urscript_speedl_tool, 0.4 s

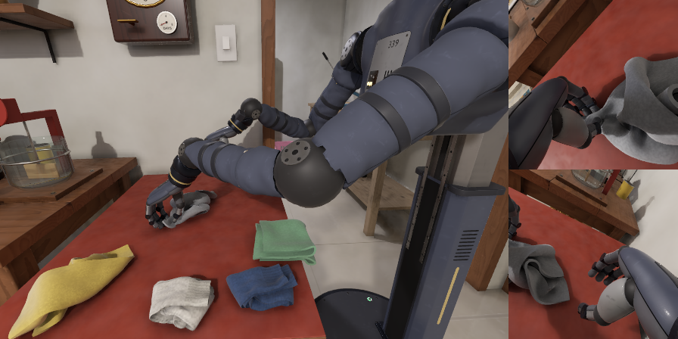R -145 254 755, -15 98 -16, -98 -13 11, 44, tips 15 17 125, 21 76 126, 4 76 125, -12 76 121, -28 78 109. L -236 347 551, 3 100 0, 99 -3 -15, 6, tips 17 -42 119, 21 -61 123, 4 -65 124, -13 -65 121, -28 -67 110. Base. Camera 1161, -1 35 94, 100 3 0

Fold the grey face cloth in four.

speedl(in_tool([0.000, 0.000, 0.000, 0.00, 0.00, 0.00]), a=5) # right
rq_move(138) # right
set_thumb([0.000, 0.000, 0.000]) # right
set_index([0.000, 0.000, 0.000]) # right
set_middle([0.000, 0.000, 0.000]) # right
set_ring([0.000, 0.000, 0.000]) # right
set_little([0.000, 0.000, 0.000]) # right
speedl(in_tool([0.001, 0.010, 0.004, 0.00, 0.00, 0.00]), a=5) # left
rq_move(255) # left
set_thumb([-0.002, -0.002, 0.004]) # left
set_index([0.000, 0.007, 0.001]) # left
set_middle([0.000, 0.011, 0.001]) # left
set_ring([0.000, 0.010, 0.000]) # left
set_little([-0.001, 0.007, 0.000]) # left
set_base([0.000, 0.000, 0.000])
